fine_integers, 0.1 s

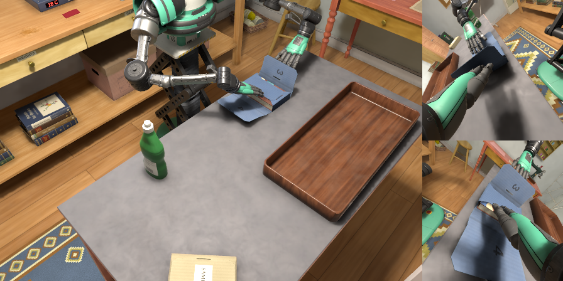R 465 -153 977, 0 1 -100, 15 99 1, 30, tips 56 104 74, 27 144 97, 5 154 101, -18 145 97, -40 122 85. L 481 181 1007, 0 0 -100, -7 100 0, 29, tips 55 -104 75, 27 -143 97, 4 -153 102, -17 -145 97, -40 -123 85. Base. Camera 1133 -1047 1967, -46 49 -74, 73 68 0
46489,-15310,97748,-2295,-31307,-155,2978,5596,10405,7402,2695,14373,9686,453,15393,10141,-1768,14501,9728,-3984,12250,8537,48085,18104,100712,-1047,31378,4,2937,5533,-10352,7461,2659,-14307,9723,428,-15271,10205,-1718,-14521,9712,-4021,-12261,8541,0,0,0

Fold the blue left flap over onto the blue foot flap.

46480,-15312,97648,-2261,-31306,-45,2925,5549,10391,7441,2688,14370,9691,517,15221,10332,-1764,14515,9721,-3983,12259,8526,48077,15486,100408,-911,31384,4,2988,5602,-10341,7445,2639,-14339,9736,452,-15370,10205,-1784,-14548,9680,-4027,-12259,8544,11,9,1
